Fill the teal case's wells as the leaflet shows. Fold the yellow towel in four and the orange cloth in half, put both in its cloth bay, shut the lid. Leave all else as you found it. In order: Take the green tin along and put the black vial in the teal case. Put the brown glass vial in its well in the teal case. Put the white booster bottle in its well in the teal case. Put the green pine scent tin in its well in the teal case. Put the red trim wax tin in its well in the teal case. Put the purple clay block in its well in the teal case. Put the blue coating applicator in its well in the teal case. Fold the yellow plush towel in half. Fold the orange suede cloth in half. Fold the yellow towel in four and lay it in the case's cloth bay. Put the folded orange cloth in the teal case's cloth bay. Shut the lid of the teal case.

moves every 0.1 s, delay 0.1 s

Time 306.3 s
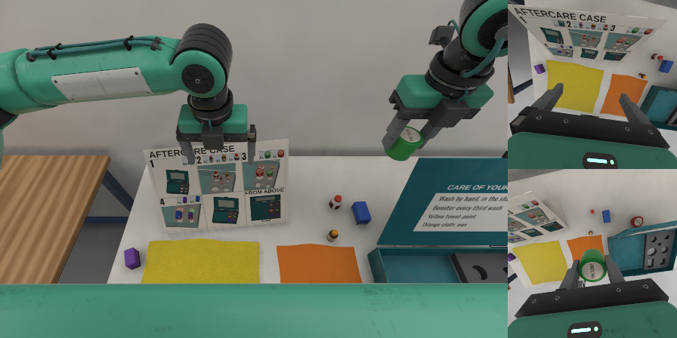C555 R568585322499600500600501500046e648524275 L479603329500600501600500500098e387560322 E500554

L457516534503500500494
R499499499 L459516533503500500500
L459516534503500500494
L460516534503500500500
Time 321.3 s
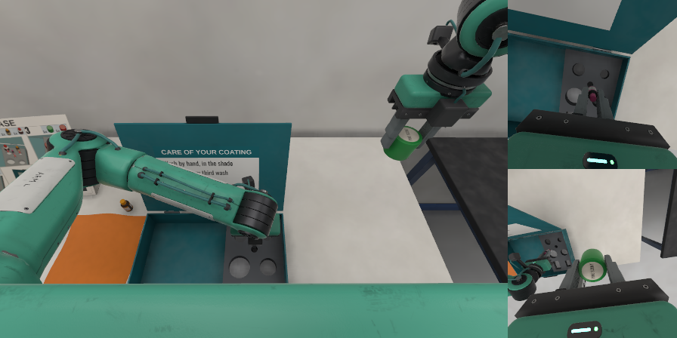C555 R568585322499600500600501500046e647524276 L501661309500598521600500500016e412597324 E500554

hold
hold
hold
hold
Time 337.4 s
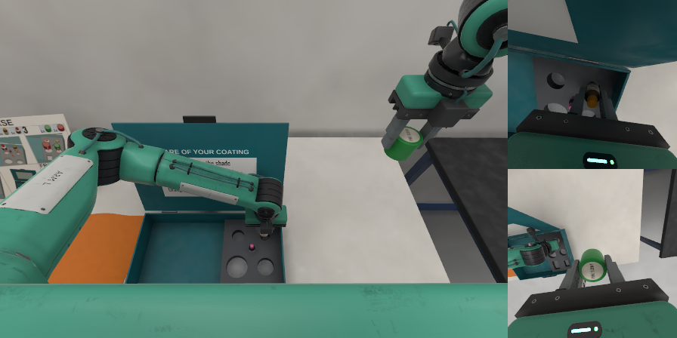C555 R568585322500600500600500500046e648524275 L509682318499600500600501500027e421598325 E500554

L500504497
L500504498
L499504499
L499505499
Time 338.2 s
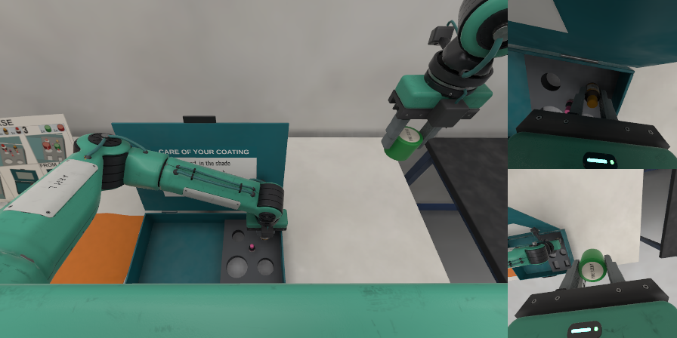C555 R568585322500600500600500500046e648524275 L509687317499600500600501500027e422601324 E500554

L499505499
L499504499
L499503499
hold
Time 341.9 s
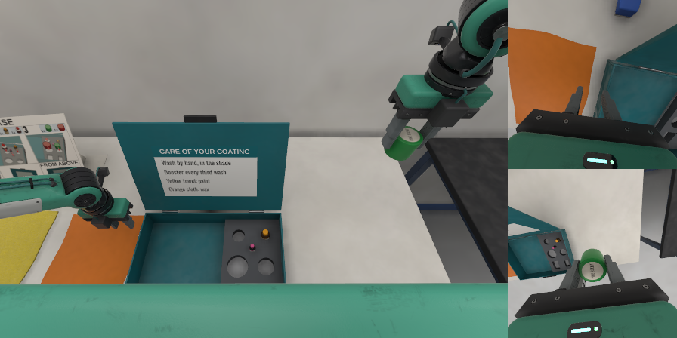C555 R568585322500600500600500500046e649524276 L395672320501600500600499501037e342564264 E500554

L460498532
L475498544500500501508
L492499551
L504499554501500501507
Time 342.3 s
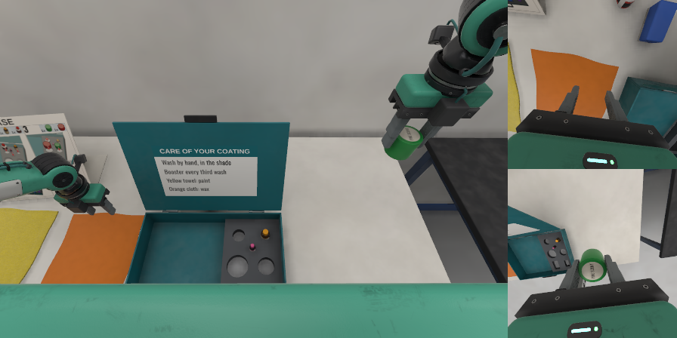C555 R568585322500600500600500500046e649524276 L384671337500600499600500501052e345564270 E500554

L511498555e521506546
L514498554500500500507e525505548
L515498554e527505545
L514501551501500500504
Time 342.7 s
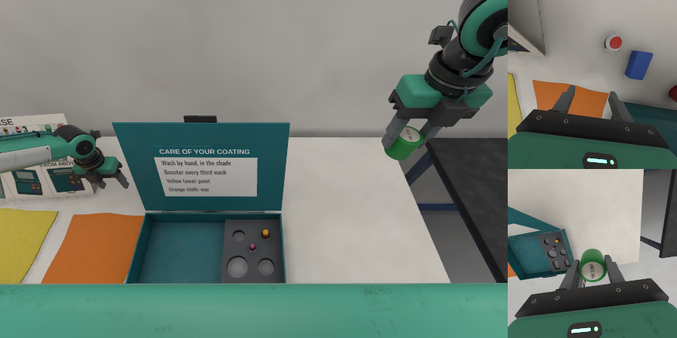C555 R568585322500600500600500500046e649524275 L388672358501600499600499501066e354567289 E500554

L511510544
L509516534
L505511517
hold
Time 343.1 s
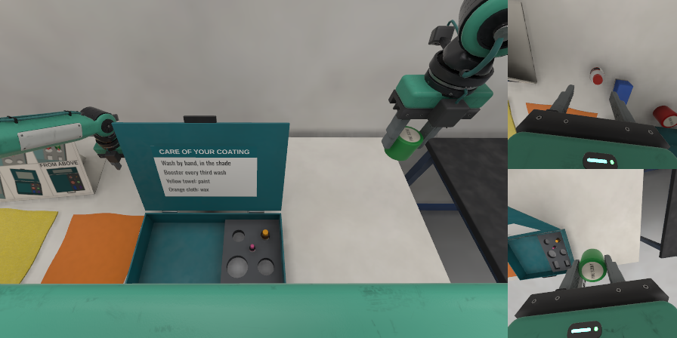C555 R568585322500600500600500500046e649524275 L392676375501600500600499501070e364572300 E500554

hold
hold
L500499499
hold
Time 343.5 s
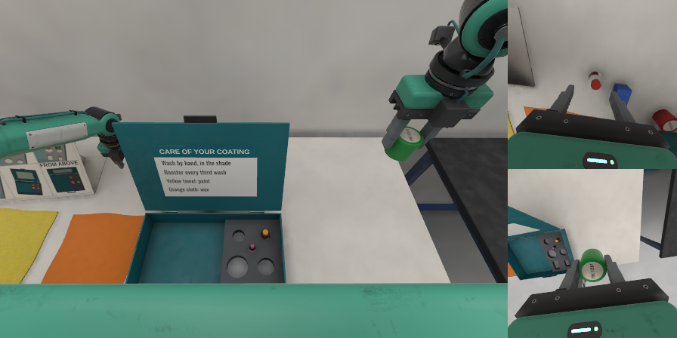C555 R568585322500600500600500500046e649524275 L392676376500600500600500501070e364572301 E500554

L501499500
hold
hold
L505503498500499500500
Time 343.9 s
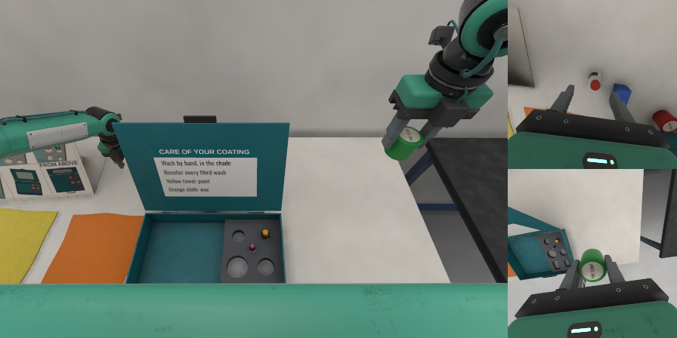C555 R568585322500600500600500500046e649524275 L392676376500600500600500501070e364572301 E500554

L509509497
L507518498
L502524499e512512510
L501526499e513514510
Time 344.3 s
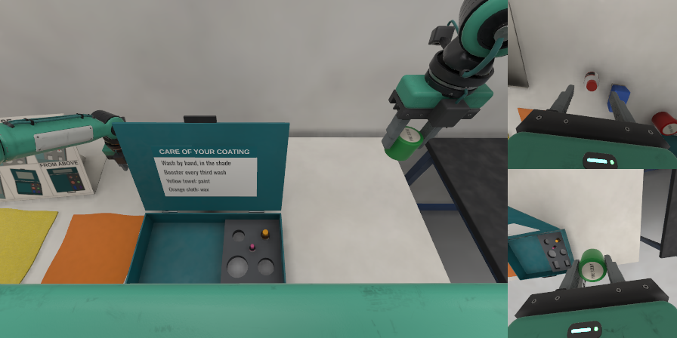C555 R568585322500600500600500500046e649524275 L395682376500600500600500502070e367576303 E500554

L500525499
L500518498
L500510498
L500503499500500501500
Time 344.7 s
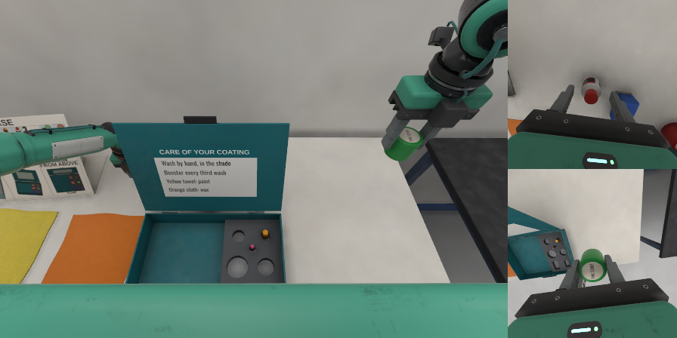C555 R568585322500600500600500500046e649524275 L395692375500600500600500502070e370581304 E500554

hold
L500499499
L500499499500500500461
hold
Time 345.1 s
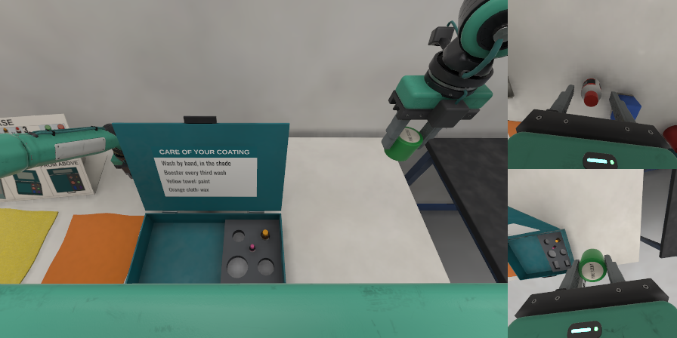C555 R568585322500600500600500500046e649524275 L395693375500600500600500502066e370581305 E500554

L500499499
hold
hold
L500499499500500500492
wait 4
L500499498
hold
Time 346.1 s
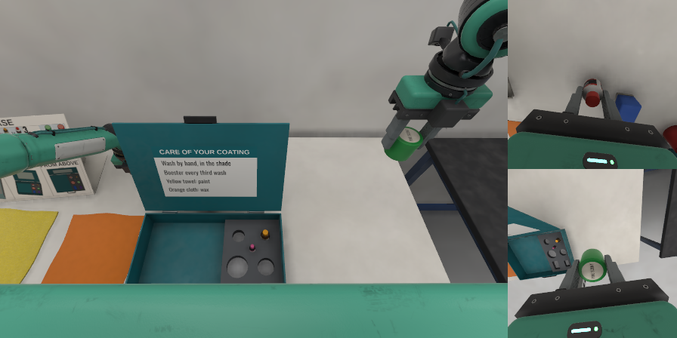C555 R568585322500600500600500500046e649524275 L395693375500600500600500502036e370581305 E500554

hold
hold
L500476498
L499455496
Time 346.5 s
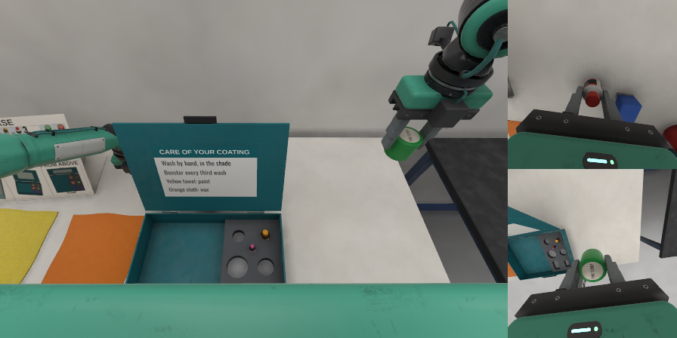C555 R568585322500600500600500500046e649524275 L395690375500600499600500501036e369579303 E500554

L495451483e476470482
L491463467e473474475
L488477456
L486487450
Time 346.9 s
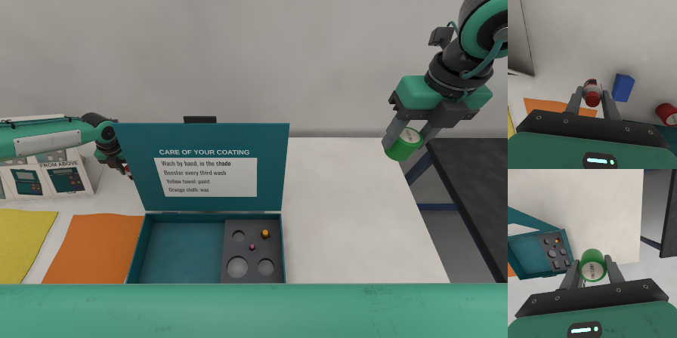C555 R568585322500600500600500500046e649524275 L391673363499600500600501502036e356568292 E500554

L485492448
L486492448
L488492447500501500500e479492457
L491492446e482490458
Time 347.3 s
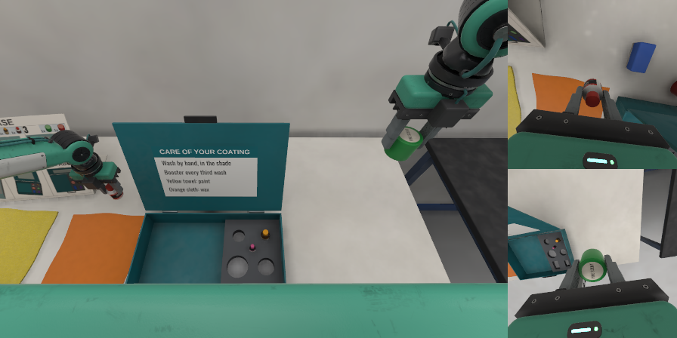C555 R568585322500600500600500500046e649524275 L385670341499600500600501501036e346564273 E500554

L502492447
L515493451
L530495462
L544496474
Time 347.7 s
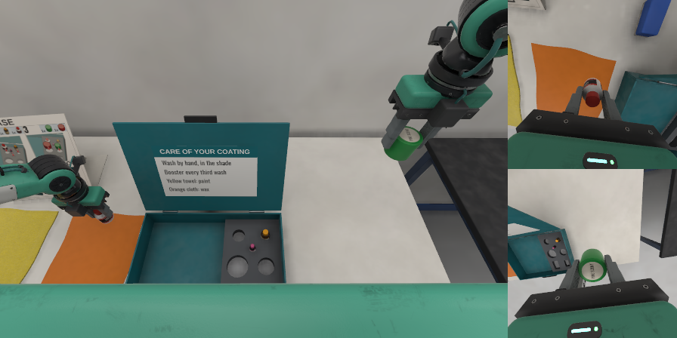C555 R568585322500600500600500500046e649524276 L391668322500600500600500501036e341562260 E500554

L552497486
L555498494e512506537
L556499497e517508544
L555499498e520510545
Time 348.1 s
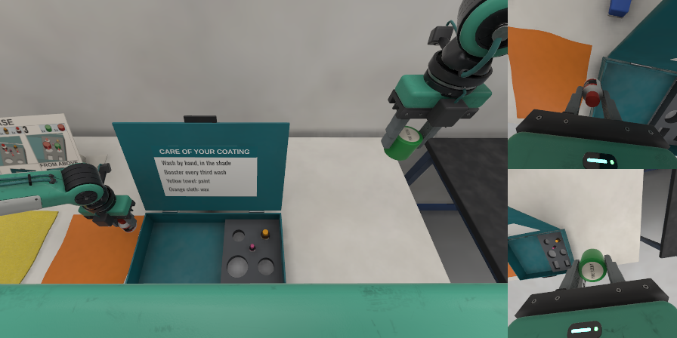C555 R568585322500600500600500500046e649524276 L414667318499600500600501501036e346565274 E500554

L554499498e524512545
L554498498e527512545
L555498498500501499500e530513544
L555499498e534515543
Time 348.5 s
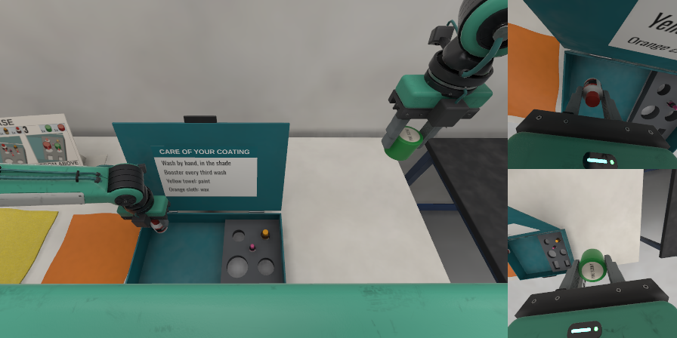C555 R568585322500600500600500500046e649524276 L437667317500600500600500500036e357571293 E500554

L555499499e538516542
L554499498500500500500e541515540
L554499498e545515538
L554499498e546515534
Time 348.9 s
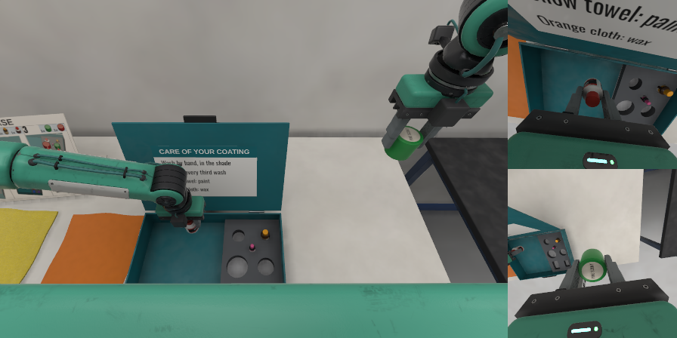C555 R568585322500600500600500500046e649524275 L461667317499600500600501500036e375577310 E500554

L554499498e549514531
L553500498
L545508499
L536518499
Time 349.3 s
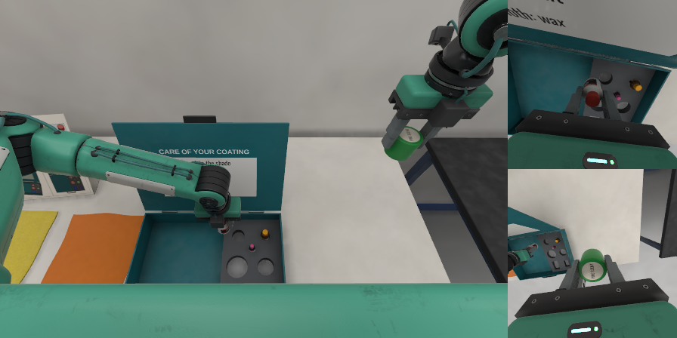C555 R568585322500600500600500500046e648524275 L483668316499600500600501500036e394584321 E500554

L520527499
L506530499e512516499
L498519499
hold
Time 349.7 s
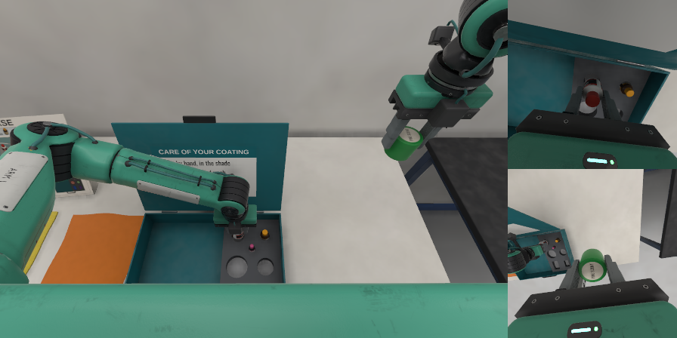C555 R568585322500600500600500500046e648524275 L488679316500600500600500500036e401591322 E500554

hold
hold
hold
L499502499
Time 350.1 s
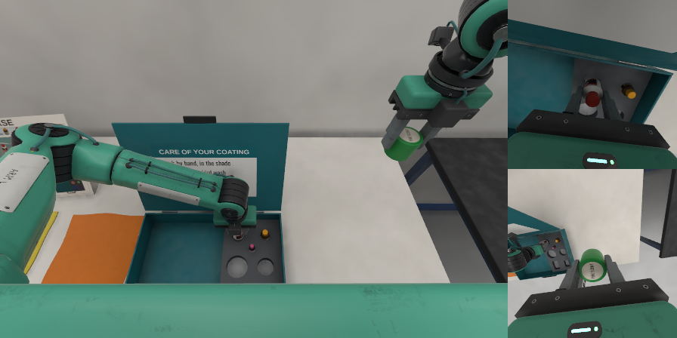C555 R568586322500600500600500500046e648524275 L488679316500600500600500500036e401591322 E500554

L499504499
L499505499
L499505500
L499505500
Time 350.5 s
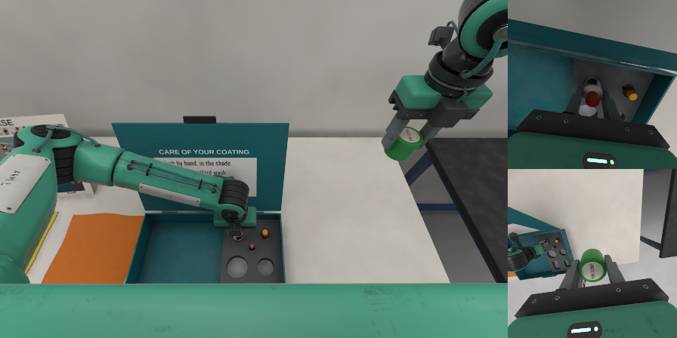C555 R568585322500600500600500500046e648524275 L488682316500600500600500500036e401592321 E500554

L499505499
L499505499
L499504499
L500504499
